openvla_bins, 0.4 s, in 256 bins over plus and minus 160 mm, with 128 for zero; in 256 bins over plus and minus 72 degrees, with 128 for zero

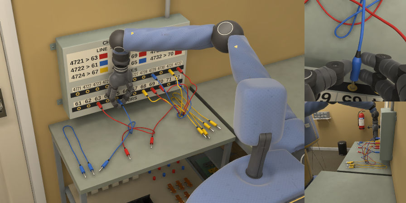R -145 0 1959, -5 77 63, -85 30 -44, 9, tips 0 -15 176, 15 17 177, -15 16 177. Base. Camera 1312, 3 -80 -60

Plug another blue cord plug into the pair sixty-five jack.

126 126 131 128 128 128 0 128 128 128 128 128 128 128 128 128 128 128 128
